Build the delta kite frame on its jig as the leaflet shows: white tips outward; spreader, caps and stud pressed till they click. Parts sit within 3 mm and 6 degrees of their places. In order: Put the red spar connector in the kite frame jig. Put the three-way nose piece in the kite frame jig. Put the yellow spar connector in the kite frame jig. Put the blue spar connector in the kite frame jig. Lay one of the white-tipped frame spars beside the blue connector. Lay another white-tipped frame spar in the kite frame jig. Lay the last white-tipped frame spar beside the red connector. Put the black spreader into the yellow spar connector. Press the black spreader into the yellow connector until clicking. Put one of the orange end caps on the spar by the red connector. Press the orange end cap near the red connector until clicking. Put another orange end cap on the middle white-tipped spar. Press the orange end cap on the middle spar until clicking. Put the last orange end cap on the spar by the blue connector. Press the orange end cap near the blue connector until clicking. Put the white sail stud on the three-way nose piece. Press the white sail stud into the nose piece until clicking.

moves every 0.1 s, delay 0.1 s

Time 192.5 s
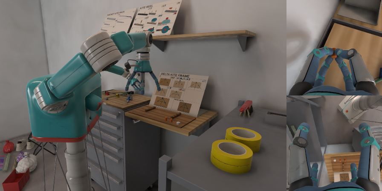C513 R499538450500600500502500600126t500427623i572500623m500572623r428500623e469498386 L493583665569568475521449417010t500511623i512500623m500487623r488500622e404525632

hold
B500500501
L499499500 B497500507
B492500520
L496498500 B488500536
R496497501 B484501549
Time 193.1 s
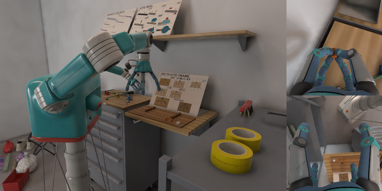C513 R499538452500600500499500600126t500427623i572500623m500572623r428500623e470498387 L488583666569569476523449417010t500511623i512500623m500487623r488500622e400525632

L497499501i496499498r505499498 B479502560
R501500501 B476502572
B476503582
L498498500 B475504588
B475505592
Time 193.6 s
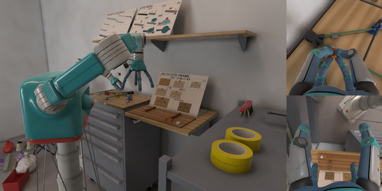C513 R492538468500600500481500598126t500427623i572500623m500572623r428500623e476499399 L441583676572568489537449423010t500511623i512500623m500487623r488500622e362525626

B477506593
B479508586
R500499500 B483510576
B487511561
B492512542
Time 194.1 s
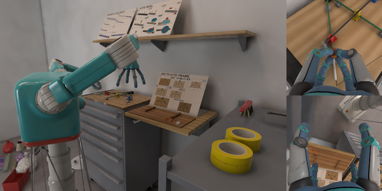C513 R483538486501600500460500592126t500427623i572500623m500572623r428500623e482498415 L388583678573568505553449432010t500511623i512500623m500487623r488500622e322525612

L503499500
R501499499
R501499498 L504499499
hold
L498498499
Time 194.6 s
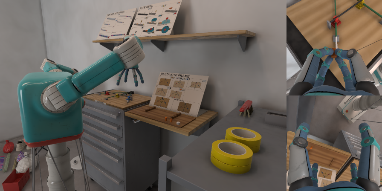C513 R482538493500600500454500589126t500427623i572500623m500572623r428500623e486498422 L374583678572568510558449437010t500511623i512500623m500487623r488500622e312525607

hold
hold
hold
hold
hold
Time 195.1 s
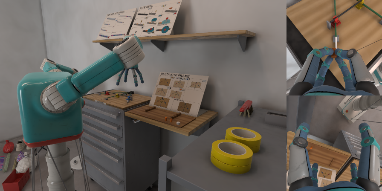C513 R482538493500600500454500589126t500427623i572500623m500572623r428500623e486499422 L374583678572568511558449437010t500511623i512500623m500487623r488500622e312525607

L499502499500500499500 B500500500
L497505498500500497500
L497510498501499495500e499500500
L494512497501499493500i495499498m499507497r505499498e501500501
L492514495501499492500e503499502
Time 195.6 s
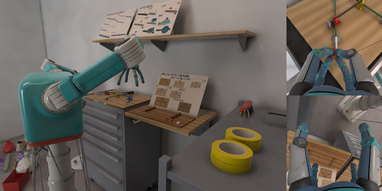C513 R483538493500600500454500589126t500427623i572500623m500572623r428500623e487498422 L374585678575565511556447437010t500511623i512500623m500487623r488500622e312525607

L495514496501499492500e506498504
L496515497500499493500
L496513497500499493500
L500509498501499495500
L505506500501500497500
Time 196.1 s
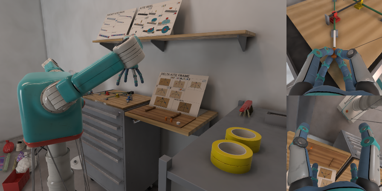C513 R482538493500600500454500589126t500427623i572500623m500572623r428500623e486498422 L371593676583554513549440437010t500511623i512500623m500487623r488500623e315524609

L509502501500500498500
L509500501
L508499501
L507498500
L507498500
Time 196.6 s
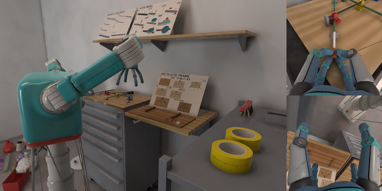C513 R482538493500600500454500589126t500427623i572500623m500572623r428500623e486498422 L375595676585551514547439437010t500511623i512500623m500487623r488500623e320524612

L506499501t500497498i496499498m499506497r504499498
Lt500499499i499500499m500502499r501500499
Lt500501500i501500500m500499500r499500500
Lt500502500i502500500m500498500r498500500
Lt500504500i504500500m500497500r497500500
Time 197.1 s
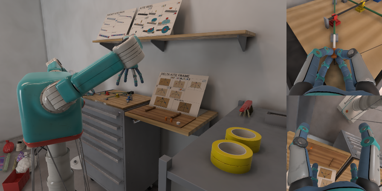C513 R482538493500600500454500589126t500427623i572500623m500572623r428500623e486498422 L377595677585551514547439437011t500511623i512500623m500486623r487500623e321524613

Lt500504500i504500500m500496500r496500500
Lr497500500
Lm500495500
L499499499m500495501r498500500
L496496499m500494501r497500500
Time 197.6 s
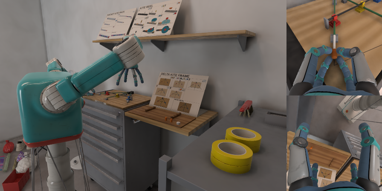C513 R482538493500600500454500589126t500427623i572500623m500572623r428500623e486498422 L377595677585551514547439437017t500516623i516500623m500485622r485500622e321524613

L493493499500500501500r498500501
L493490498499500505500t500501500m500497501r500500501
L494489498498501510500m500502500e488496491
L498489499497501516500i501500500m500503500e494493494
L501491500497501522500t500496500i496500500m500503500r504500500
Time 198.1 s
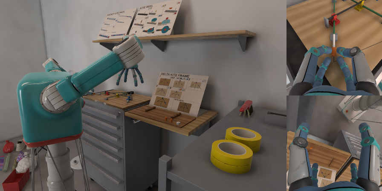C513 R482538493500600500454500589126t500427623i572500623m500572623r428500623e486498422 L375592676581558513552442437023t500516623i516500623m500480623r483500623e316523609

L504490501497501526500m500504500r505500500
L505490502496500528500t500496500i495500500m500504500r505500500
L504491502496500529500t500496500i495500500m500505500r506500500
L503492502496500528500t500496500i495500500m500505500r506500500
L503493501497500524500t500496500i495500500m500505500r506500500
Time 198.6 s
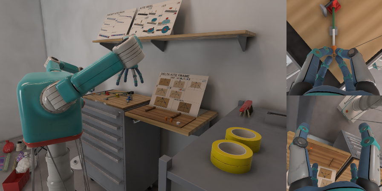C513 R482538493500600500454500589126t500427623i572500623m500572623r428500623e486499422 L376588676545589506573467440013t500512623i512500623m500485623r488500624e320521611

L502494501498500520500t500495500i495500500m500505500r506500499
L501495501499500514500t500495500i495500500m500505500r506500499
L501496500499500509500t500495500i494500500m500505500
Lt500495499i495500499m500506499
Lt500497498m500504499
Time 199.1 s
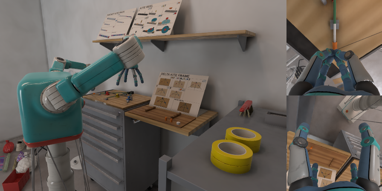C513 R482538493500600500454500589126t500427623i572500623m500572623r428500623e486499422 L376586677514599502580490441003t500507624i508500625m500491624r493500625e330522616

Lt500493496i490500495m500508496r510500495
L499499500
hold
L497502499
L493505498
L489509497
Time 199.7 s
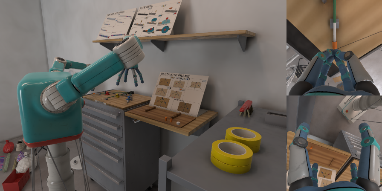C513 R482538493500600500454500589126t500427623i572500623m500572623r428500623e486499422 L375587677513599502580490441001t500507624i506500625m500492624r494500625e330522616

L487514497i492500495
L490516498499500500500r508500495
L497514499t500494497r508500496
L503510500
L505504501i492500496r508500496
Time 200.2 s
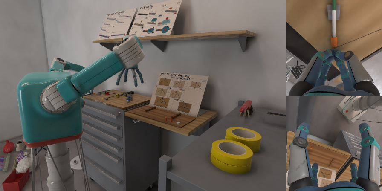C513 R482538493500600500454500589126t500427623i572500623m500572623r428500623e486499422 L372595676513599501580490441001t500507624i506500624m500492624r494500624e328523615

L506500501
L506499501
L507499501t500491494i487500492m500512493r513500492
L509499500t500479485i471500477m500528479r529500477
L510498500t500469473i460500457m500539459r541500456
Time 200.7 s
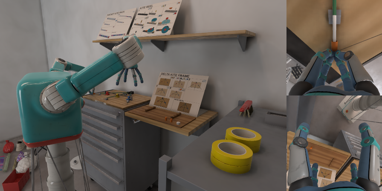C513 R482538493501600500454500589126t500427623i572500623m500572623r428500623e486499422 L374596676512599501580490441000t500506623i506500624m500493624r494500624e330524616

L512498501t500467469i458500449m500541452r543500449
Lt500467470i458500451m500540454
Lr542500450
hold
hold
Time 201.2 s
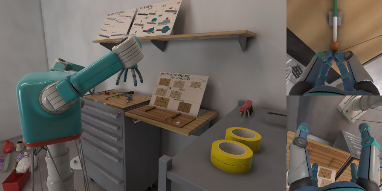C513 R481538492501600500454500589126t500427623i572500623m500572623r428500623e486499422 L374595677512599501581491442000t500504623i505500623m500495622r495500623e331524617

L508499499t500469473i459500455m500538459r541500455
L505499499t500474480i464500466m500533469r537500465
L502498498t500479486i470500476m500527479r531500476
L498498498t500483489i475500481m500522484r526500481
L496499499t500485491i478500485m500519487r523500484
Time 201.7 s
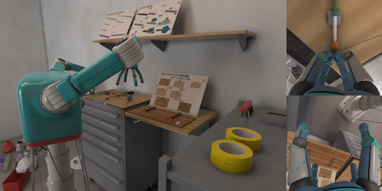C513 R482538493500600500454500589126t500427623i572500623m500572623r428500623e486499422 L374595676513599501580490441000t500505623i505500624m500494623r495500624e330524616

L495499499t500486491i479500486m500518488r521500485
L496498499t500493494i487500491m500510492r513500490
Lt500506498i504500497m500495498r496500497
Lt500515500i516500499m500485500r485500499
L499499500t500515500i516500500m500485501r484500500
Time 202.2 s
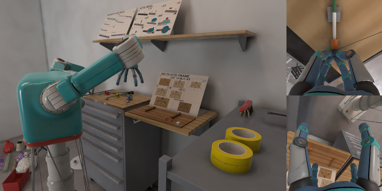C513 R482538493500600500454500589126t500427623i572500623m500572623r428500623e486499422 L373595676513599501580490441004t500509622i508500622m500491622r492500622e329524616

Lt500511501
hold
hold
L500499500
L503499500
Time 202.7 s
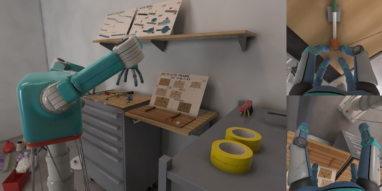C513 R482538493500600500454500589126t500427623i572500623m500572623r428500623e486499422 L372595676513599501580490441032t500523623i522500623m500478623r478500623e329524616

L507499500
L510498501
L512498502
L511499501
L508499500
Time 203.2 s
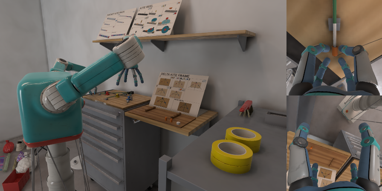C513 R482538493500600500454500589126t500427623i572500623m500572623r428500623e486499422 L377595677513599501580490441032t500523623i522500623m500477623r478500623e332524617

L504498500
L501499500
hold
Lt500495500i496500500m500504500r504500500
Li495500500m500505500r505500500
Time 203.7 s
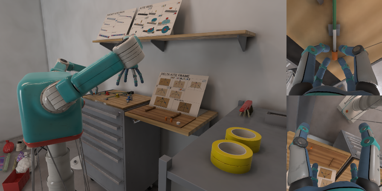C513 R482538493500600500454500589126t500427623i572500623m500572623r428500623e486499422 L379595677513599501580490441032t500523623i522500623m500477623r478500623e334525618

Lt500495500i495500500m500505500
Lt500495500i495500500m500505500r505500500
Lt500495500i495500500m500505500r505500500
Li495500500m500505500r505500500
Lt500498499i498500499m500502499r501500499
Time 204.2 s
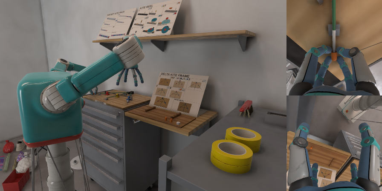C513 R482538493500600500454500589126t500427623i572500623m500572623r428500623e486499422 L379596677513599501580490441019t500516624i517500624m500483624r484500624e334525618

Lt500495497i493500496m500507496r506500496
Lt500492496i488500494m500511494r511500495
Lt500492496r510500495
Lt500494497i492500496m500508497r507500497
L498498500t500495498i494500497m500506498r505500498
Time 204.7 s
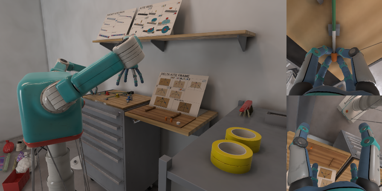C513 R482538493500600500454500589126t500427623i572500623m500572623r428500623e486499422 L379596677513599501580490441016t500514623i515500623m500485623r486500622e334525618

hold
L497499499i493500497
L497499499
L497498499
L497498499
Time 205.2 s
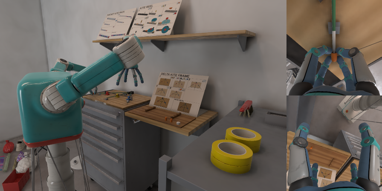C513 R482538493500600500454500589126t500427623i572500623m500572623r428500623e486499422 L378596677513599501580490441016t500515623i515500623m500485623r485500623e333525617

hold
L499499500
hold
hold
hold
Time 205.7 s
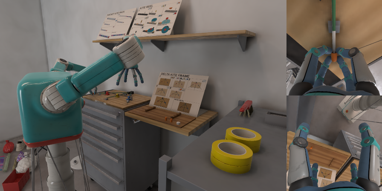C513 R482538493500600500454500589126t500427623i572500623m500572623r428500623e486499422 L378596677513599501580490441016t500515623i515500623m500485623r485500623e333525617

L501498500
L502498500
L503499500
L503499500
L503499500
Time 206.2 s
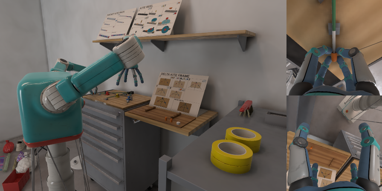C513 R482538493500600500454500589126t500427623i572500623m500572623r428500623e486499422 L379595677513599501580490441016t500515623i515500623m500485623r485500623e333525618

Lt500496498i495500498m500505498r504500498
Lt500499499i498500499m500502499r501500499
L500498499t500501500i501500500m500499500r499500500
Lt500502500i502500500m500498500r498500500
Lt500503500i503500500m500497500r497500500
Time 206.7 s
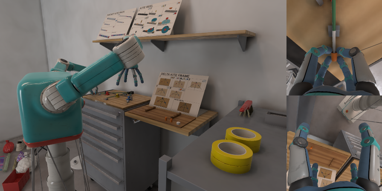C513 R482538493500600500454500589126t500427623i572500623m500572623r428500623e486499422 L380595677513599501580490441019t500516623i517500623m500483623r484500623e334525618

Lt500504500i504500500m500496500r496500500
L499499500t500506500i505500500m500494500r494500500
Lm500496500r496500500
hold
hold
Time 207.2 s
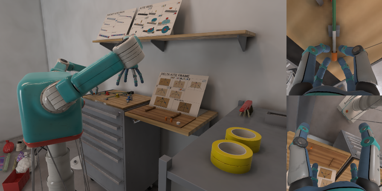C513 R482538493500600500454500589126t500427623i572500623m500572623r428500623e486499422 L380595677513599501580490441031t500522623i522500623m500478623r478500623e334525618

hold
L499495500
L499490499
L498484499
L498480499
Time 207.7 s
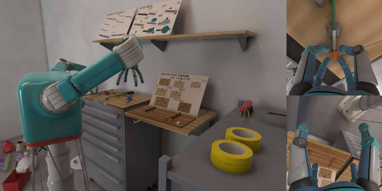C513 R482538493500600500454500589126t500427623i572500623m500572623r428500623e486499422 L379593677513599501580490441032t500523623i522500623m500478623r478500623e333524618

L498477500
L498478500
L499482500
L500488500
L500494500
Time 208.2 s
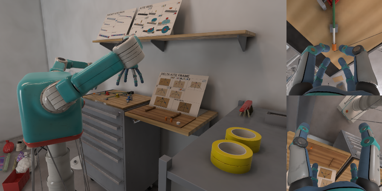C513 R482538493500600500454500589126t500427623i572500623m500572623r428500623e486499422 L379583677513599501580490441032t500523623i522500623m500478623r478500623e332522616

hold
hold
L501498496501502501500t500496500i497500500m500503500r503500500
L503497491503504503500t500496498i495500498m500505498r504500498
L506495485505507506500t500497500i497500500m500503500r503500500
